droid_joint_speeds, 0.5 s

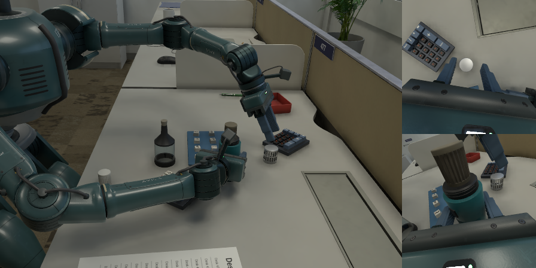R joints 56 18 -62 63 -51 48 -80, 571 66 55, 9 97 -22, 100 -10 -1, 53. L joints 91 27 -93 70 -105 67 40, 663 154 89, 46 -5 -89, -11 -99 0, 52. Torso joints 251. Base. Camera 694 -758 528, -21 87 -45, 97 25 2

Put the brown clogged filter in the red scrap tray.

[0.00, 0.00, 0.00, 0.00, 0.00, 0.00, 0.00, 0.60, 0.23, 0.09, 0.10, 0.62, -0.01, 0.23, 0.32, 0.58, 0.000, 0.000, 0.000, 0.000]
